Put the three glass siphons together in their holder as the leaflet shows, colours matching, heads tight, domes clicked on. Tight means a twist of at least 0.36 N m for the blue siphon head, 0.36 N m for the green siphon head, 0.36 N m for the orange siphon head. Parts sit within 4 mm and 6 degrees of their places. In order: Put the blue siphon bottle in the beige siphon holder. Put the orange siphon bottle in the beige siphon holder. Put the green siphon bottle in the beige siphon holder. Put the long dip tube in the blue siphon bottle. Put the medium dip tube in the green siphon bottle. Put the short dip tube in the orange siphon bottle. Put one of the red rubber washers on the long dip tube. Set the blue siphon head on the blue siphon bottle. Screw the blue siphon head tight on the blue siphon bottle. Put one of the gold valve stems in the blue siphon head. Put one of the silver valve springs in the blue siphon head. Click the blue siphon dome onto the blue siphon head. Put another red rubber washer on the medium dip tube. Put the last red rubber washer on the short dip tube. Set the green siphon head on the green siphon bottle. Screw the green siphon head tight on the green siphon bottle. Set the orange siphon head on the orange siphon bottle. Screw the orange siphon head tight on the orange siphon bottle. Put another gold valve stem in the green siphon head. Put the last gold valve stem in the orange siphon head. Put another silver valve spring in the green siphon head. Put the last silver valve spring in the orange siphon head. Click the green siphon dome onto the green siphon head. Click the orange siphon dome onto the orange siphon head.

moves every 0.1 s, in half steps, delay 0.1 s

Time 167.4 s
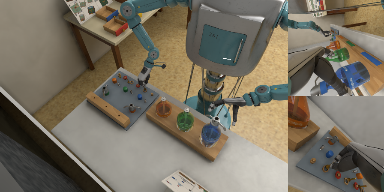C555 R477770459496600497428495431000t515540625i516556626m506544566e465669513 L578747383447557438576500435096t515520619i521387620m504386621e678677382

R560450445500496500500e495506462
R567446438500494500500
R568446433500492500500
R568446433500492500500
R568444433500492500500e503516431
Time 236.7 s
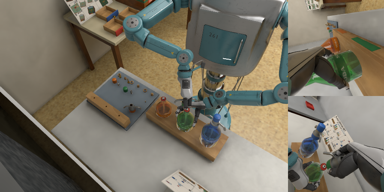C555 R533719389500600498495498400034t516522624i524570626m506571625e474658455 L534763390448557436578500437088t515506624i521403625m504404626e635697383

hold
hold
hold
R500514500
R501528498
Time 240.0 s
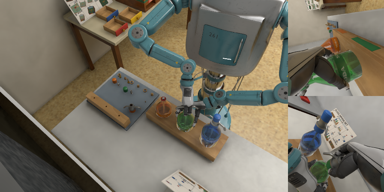C555 R534734389499600498475498403034t515522624i524570626m506571625e479670453 L534763390448557436578500437088t515506624i522403625m504405626e635697383

R500500500500540500500
R499500502500540500500e525514479
R499500502500540500500
R500500500502538501500
R500500500502538501500
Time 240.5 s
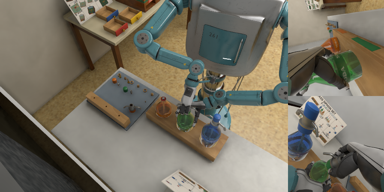C555 R534734389499600498446498416034t515522624i524570626m506571625e485674448 L534763390448557436578500437088t515506624i522403625m504405626e635697383

R499502502500536500500t502520495i499490497m499490496
R499502502500522500500t501507499i500497499m500497499
Rt500499500i500501500m500501500
Rt500499500i500501500m500501500
Rt500498500i499502500m500502500
Rt500498500i499502500m500502500
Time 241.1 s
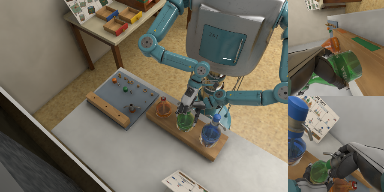C555 R534734389498600499432498426039t515519624i524573626m506573625e489677446 L534763390448557436578500437088t515506624i522403625m504405626e635697383

Rt500495500i499506500m500505500
Rt500491500i500511500m500510500
Rt500487500i500514500m500514500
Rt500484500i500516500m500516500
Rt500483500i500516500m500517500
Rt501485500i500514500m500517500 Lt500476502i499523501
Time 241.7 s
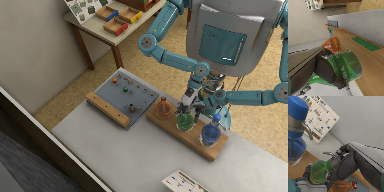C555 R534734389498600499433498426073t515503625i523591626m506591626e489677446 L534763390448557436578501437088t515506624i522403625m504405626e635697383

Rt500488498i500510499m500513499
Ri500507498
Rt500496499m500503500
hold
hold
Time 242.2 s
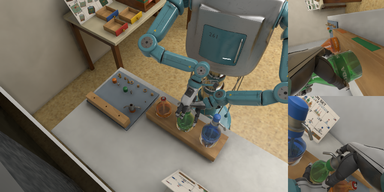C555 R534734389498600499433498426096t515487623i523602625m506607625e489677446 L534763390448557436578501437088t515507624i521404626m504405626e635697383

hold
hold
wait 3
R513488475493490507500
R525478449485480514500e522480469
R517468426478474516500e519470467
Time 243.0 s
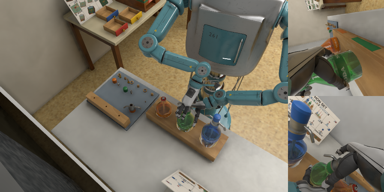C555 R537731382493599491440489421096t515487623i523602626m506607626e491675443 L534763390448557436578501437088t515507624i521404626m504405626e635697383

R497468416479474515500e505468479
R472478423487474508500e488472496
R455492440493474503500e472474512
R435498468497480500500
R425500498500486500500t499503501
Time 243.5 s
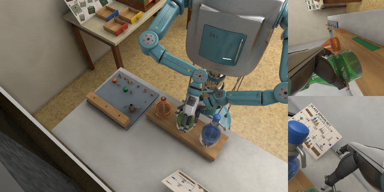C555 R527727367490598482459479411096t517486622i523602626m506607626e488668443 L534763390448557436578501437087t515507624i521404626m504405626e635697383

R434500534
R449500560
R479502574t497501500e458498551
R509504576e474502536
R543504563e499512509
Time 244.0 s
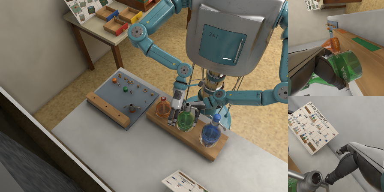C555 R520727382491598481460479411096t515492624i523602626m506607626e476667455 L534763390448557436578500437088t515507624i521404626m504405626e635697383

R564504541t497497499e519520484
R576502508500498500500t499496499e539520459
R574500479t500496499e552516449
R558500451t503496499e555510448
R535500431e547502455
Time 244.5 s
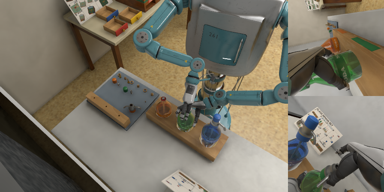C555 R536728381491598481461479410096t511487622i523602626m506607626e486671446 L534763390448557436578501437088t515507624i521404626m504405626e636697383

R501502424t505499500e529494469
R470500429e511488485
R442500451t504502501e485486507
R426500476t502503501e468488524
R423500508t501504502e454490540
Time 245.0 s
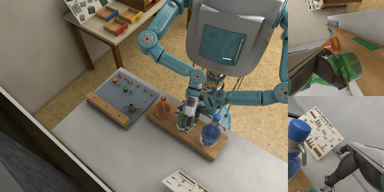C555 R526728367491598481461479410096t519485622i523602626m506607626e487669444 L534763390448557436578500437088t515507624i521404626m504405626e635697383

R433500538t498505502e446490550 Lt501475503m500509499
R457502563t498504501
R483502574t495502501
R518502574t495500500
R547502561t495498499e501512506
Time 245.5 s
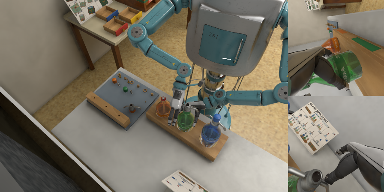C555 R520728381491598481461479411096t517492624i523602626m506607626e476669456 L534763390448557436578500437088t515507624i521404626m504405625e635697383

R569502535t496497499e526516474
R578502505t498495498e544520456
R572502473t500495498e552516449
R556502447t502495499e555508448
R526502430t504497499e545500458
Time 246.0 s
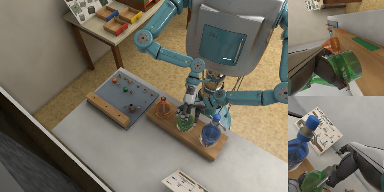C555 R536729380491598481461479410096t511487622i523602626m506607626e487673446 L534763390448557436578500437088t515507624i521404626m504405625e635697383

R496500423t505499500e528494471
R464500434t505501501e505488489
R441500452t504503501e485486507
R426498483t502505502e464486526
R422500513t500507502e451490541
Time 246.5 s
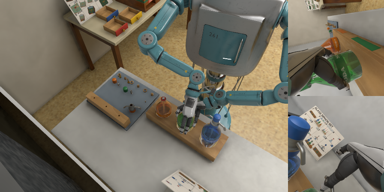C555 R527729367491598481461479410096t518485622i523602626m506607626e487670445 L534763390448557436578500437088t515507624i521404626m504405625e635697383

R437500543t500506502e448492551
R458500566t498505501e453496555
R492502576t497503500e466502544
R522504575t495501499e483510527
R551504556t496498499e507518500
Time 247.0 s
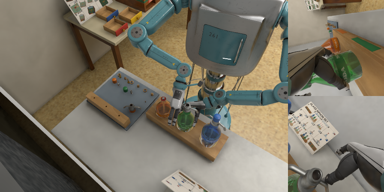C555 R520729382491598480461479411095t517495624i523602626m506607626e476669456 L534763390448557436578500437088t515507624i521404626m504405625e635697383

R570504533t497499499e529522477
R578502502e546522457
R569502476e551516450
R550502465t502499500
R529498467t503499501
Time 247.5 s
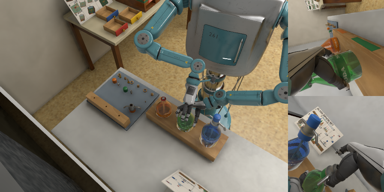C555 R536730382491598481461479410096t513494623i523602625m506607626e486674447 L534763390448557436578500437088t515507624i521404626m504405625e635697383

R512498479t504500501
hold
Rt504501500
Rt504500500
hold
hold
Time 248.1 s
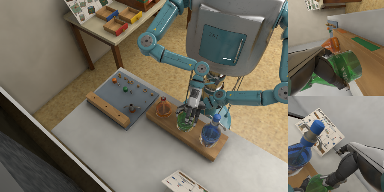C555 R538729379491598481461479410096t516492623i523602625m506607626e488674445 L534763390448557436578500437088t515507624i521404626m504405625e635697383

hold
R500500497
R500500493t502501500
R503500490
R504500488 L500500500
R502500487
R502500487
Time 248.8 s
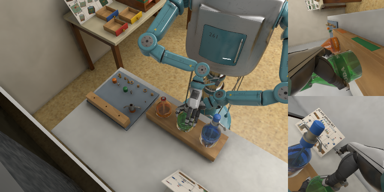C555 R538730377491598481461479410096t516492623i523602625m506607626e489674444 L534763390448557436578500437088t515507624i521404626m504405625e635697383

R501500486
R499498487t502501500
R498498486
R498500486
R500500500500500500500 L500500500500500500500
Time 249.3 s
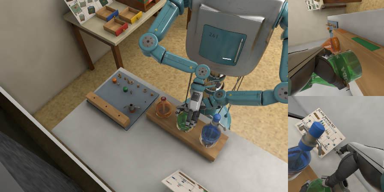C555 R538730375491598481461479410096t515490623i523602625m506607626e490674444 L534763390448557436578501437088t515508624i521404626m504406625e635697383

Rt503502500
hold
R500500500500502500500
Rt501501500
hold
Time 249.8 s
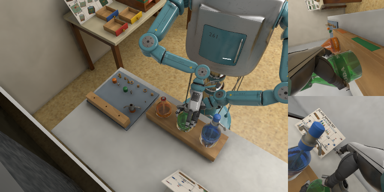C555 R538730375491598481461479410096t517492622i523602625m506607626e490674444 L534763390448557437578501437088t515507624i521404626m504405625e636697383

hold
Rt500501500
Rt500503502i500501500m500499500
R505500504501498498500t499508503i500496500m500494500
R509504509502494497500t499507502i500490500m500488500
R510510520506488495500t499503501i501489500m500489500
R513514534511482495500i501490500m500489500
R504516542512476497500i500496500m500489500
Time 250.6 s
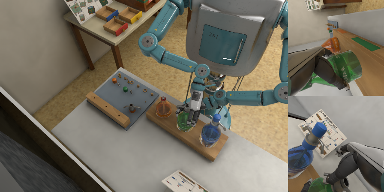C555 R540731378495599484466483408082t515497625i524592626m506595626e488674446 L534763390448557436578501437088t515507624i521404626m504405625e636697383

R492518546515472496500i500496500m500495500
R480518542515472496500i500497500m500495500e458478534
R471516531514476498500t500508501i500497500
R470512518511480498500t500502500i500499500
R476508510508486499500t500506500i500499500
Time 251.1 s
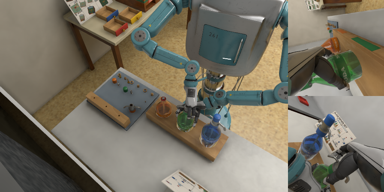C555 R536735388499600495488495401072t515499625i524586626m506586626e478670454 L534763390448557436578501437088t515507624i521404626m504405625e636697383

R485504504504492498500t500508499
Rt501508501i500495500m500495499
Rt500498500i500500499m500500499
R501500498t500501500i500500499m500501500
Rt500500499i500496500m500497500
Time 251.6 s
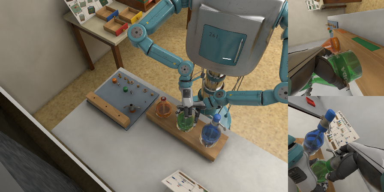C555 R534736389500600498493498400065t515504625i524584625m506584625e477669455 L534763390448557436578501437088t515507624i521404626m504405625e636697383

Rt500501499
Rt500503499i500494500m500495500
Rt500505500i500495500m500495500
Rt500506500i500495500m500495500
Rt500506500i500495500m500495500
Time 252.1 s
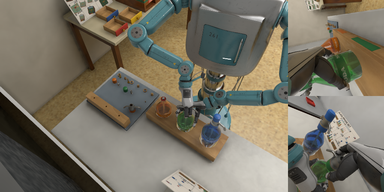C555 R534736389500600498493498400051t515510624i524576625m506577625e477669455 L534763390448557436578501437088t515507624i521404626m504405625e636697383

Rt500505500i500495500m500496500
Rt500505500i500495500m500496500
Rt500505500i500495500m500496500
Rt500505500i500501500m500495500
Rt500505500i500501500m500501500
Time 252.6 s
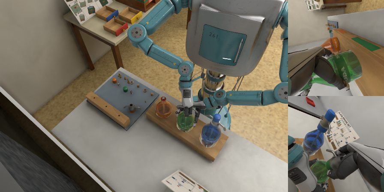C555 R534736389500600498493498400039t515518624i524571626m506572625e477669455 L534763390448557436578501437088t515507624i521404626m504405625e636697383

Rt500505500
Rt500501500i500499500m500499500
Rt501511498i499493499m500492498
Rt502521495i498488497m500486496
Rt502528492i498485496m499484494
Rt502527492
Rt502528492i498486497m500485495
hold
Ri498485496m500485495
hold
R500500500500502500500
R499500502502508501500
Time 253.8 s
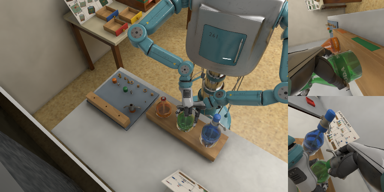C555 R534736389501600498493498400034t515522624i524570625m506570625e477669455 L534763390448557436578501437088t515507624i521404626m504405625e636697383

R499500502502516501500
R499500502500520500500
R499500502500522500500
R499500502500522500500
R500502500500522500500
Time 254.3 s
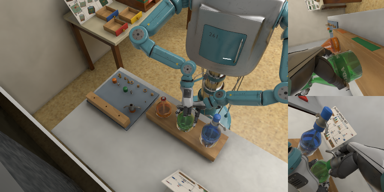C555 R534736389500600498477498403033t511522624i524569625m506571625e479672454 L534763390448557437577501437088t515507624i522404626m505405625e635697383

R498502499500522500500t508528492i498487497e512506487
R497500500502520501500
R497500500502514501500
R499500502500510500500
R499500502500508500500t510528491i497487496
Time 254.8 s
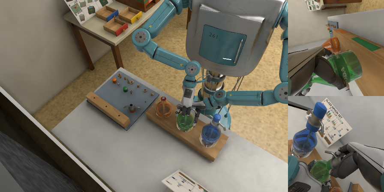C555 R534736389500600498464498407033t511522624i525569625m506570625e482673451 L534763390447557437577501436088t515507624i522404626m505405625e636697383

R499500502500506500500
R500500500500506500500t511528491
R500500500500506500500
R500500500500506500500
R499500502500508500500t512528491i497486496 Lt503475503i498522501m500509500
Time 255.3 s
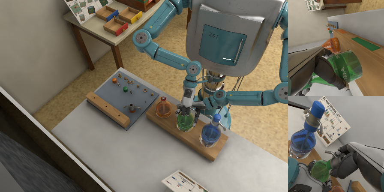C555 R534736389500600498460498408033t511522624i525569625m506571625e482674451 L534763390447557437577501436088t515507624i522404626m505405625e636697383

hold
R500500500502508501500
R500500500502508501500t513528491m499484494
R500500500500508500500
R499500502500508500500
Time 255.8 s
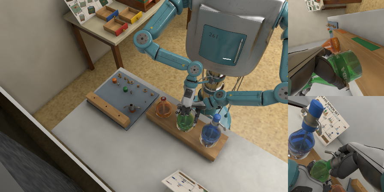C555 R534736389499600498456498410033t512522624i525569625m506570625e483675450 L534763390447557437577501436088t515507624i521404626m505405625e636697383

hold
R500500500500500500500 L500500500500500500500
Rt514528492i496485496
hold
hold
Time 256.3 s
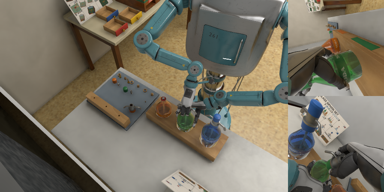C555 R534736389499600498456498410033t513522624i525569625m505570625e483675450 L534763390446557438576501435088t515507624i521404626m505405625e636697383

hold
Rt512525493i497486496m500486495 Lt502478503i499520501
Rt506512498i498494499m500494498 Lt501490502i499509501m500504500
Rt499500500i500501500m500501500 Lt500501500i500499500m500499500
Rt500499500 Li500499500
Rt500499500i500502500m500501500 Lt500501500i500499500m500499500
Rt501498500i500502500m500502500 Lt500501500i500499500m500498500
Rt501496500i500503500m500504500 Lt500502499i500500501m500496500
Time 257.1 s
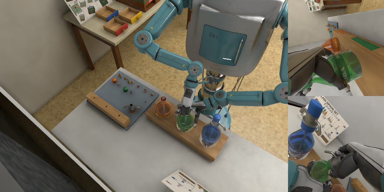C555 R534736389499600498455498411038t512520624i525573626m505573625e483675450 L534763390447557437577501436095t515511623i522401625m505402625e636697383

Rt502491500i499509500m500509500 Lt500507497i500490498m500487499
Rt502490500i499511500m501511500 Lt500512493i500487495m500485496
Rm501508500 Lt500509495
Lt500502498
hold
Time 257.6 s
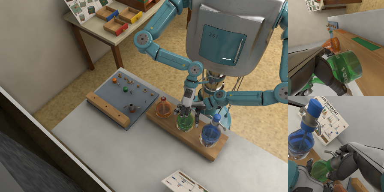C555 R534736389499600498455498411060t515509624i524584626m506584626e484675450 L534763390447557437577501436096t515521618i522387621m505387621e636697383

Lt497497501m499500500
hold
Lt501500500
hold
Lt502501500
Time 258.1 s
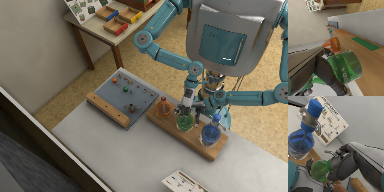C555 R534736389499600498455498411061t515509624i524584626m506584626e484675450 L534763390447557437577501436096t515519619i522387621m504387621e636697383

hold
hold
R500482500 L511494513
R500464500 L523486529
R500444500 L539480545
R500434500t500502500 L546476556
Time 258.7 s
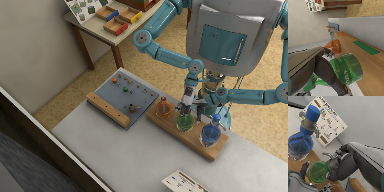C555 R534727389499600498455498411061t515509624i524584626m506584626e483672450 L539760397447557437577501436096t515519619i522387621m504387621e639697383

R497444500i499499500m500499500e489468495 L541476556
R492464504t500501500e487474501 L527482554
R473484513 L497496555e482514514
R452498522 L464506560e450524525
R427510533500498500500 L434518561500498500500e425532539
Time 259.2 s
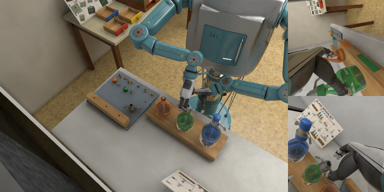C555 R529721391499600498455498411059t515510624i523583626m506584626e477666453 L541757410447557437577501436096t515519619i522387621m504387621e638700386

R411516542 L416524558
R406522545500498500500 L406526551498498499500
R406526545 L408526545
R405528542500496500500e464484595 L422522533501498498500
R405530542e470480592 L440518521
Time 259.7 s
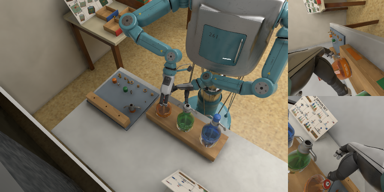C555 R504727402499600498457498410059t515510624i523583626m506584626e464664477 L518764422449557436578500438096t515519619i522387621m504387621e617707400

R406532541500498500500 L459516502
R407536539500498500500 L470514483
R407540539 L469516465
R409542540502496501500 L463520456e482500514
R410548539 L466518458e489506522
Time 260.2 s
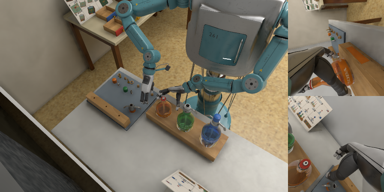C555 R480736413499600498460498409059t515510624i523583626m506584626e461661498 L508768417449557436578500438096t515519619i522387621m504387621e609706405

R413552538500498500500 L475514470e494508523
R417558536500498500500 L488508482
R422564533
R434570526500498500500
R452572522 L500500500
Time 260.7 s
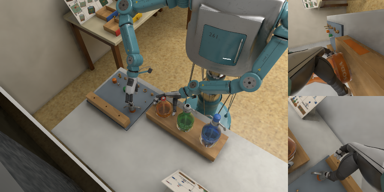C555 R459752421499600499462499408059t515510624i523583626m506584626e461663504 L505770413449558436578500438096t515519619i522387621m504387621e608707408

R473560513
R489542505
R497522500
hold
hold
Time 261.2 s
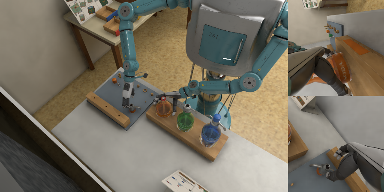C555 R455762423499600499462498408059t515510624i523583626m506584626e463668502 L505770413449558436578500438096t515519619i522387621m504387621e608707408

hold
R500516500
R502534501
R503546500e507526483
R501546498e510528483
R500546500e513532485
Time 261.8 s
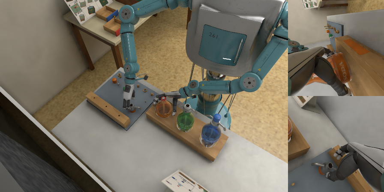C555 R456770423499600499462498408059t515510624i523583626m506584626e464673499 L505770413449558436578500438096t515519619i522387621m504387621e608707408

R500548503e515534486
R502548501
R500544500
R500534500
R500522500
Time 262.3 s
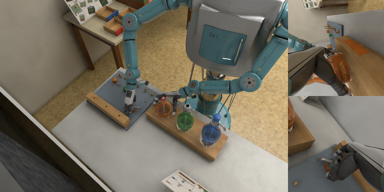C555 R456782423500600499462499408059t515510624i523583626m506584626e468681495 L505770413449558436578500438096t515519619i522387621m504387621e608707408

R500510500
hold
hold
Rt500503500i500498500m500497500 Lt500497502i500505503m500503502
Rt500505500i500495500m500495500 Lt500495503i500507504m500505503
Rm500495500 Lt500495503i500508504
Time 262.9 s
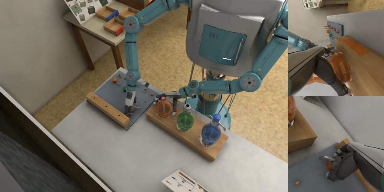C555 R456783423499600499462498408054t515512624i523581626m506581626e469682495 L505770413449557436578500438096t515518620i522390623m504389623e608707408

Rt500505500i500495500m500495500 Lt500495503i499507503m500505503
Rt500504500i500495500m500495500 Lt500494502m500505501
Rt500504500i500495500m500494500 Lt500494502i500499500m500505501
Rt500504500i500495500m500494500 Lm500505500
Rt500504500i500494500m500494500 Lm500505500
